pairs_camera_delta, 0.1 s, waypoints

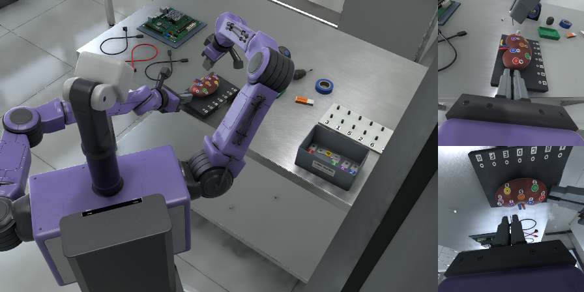R -35 -271 1551, -34 36 87, -62 61 -50, 9. L -108 -164 1549, 58 -14 80, 72 54 -43, 8. Camera 1913, 4 -65 -76

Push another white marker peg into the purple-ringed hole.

R: position x=+0 y=+20 z=+14 rotation rx=-1.3 ry=+0.0 rz=+4.1 grip=-9 | L: position x=+0 y=+2 z=+2 rotation rx=-0.2 ry=-0.3 rz=+0.2 grip=+1
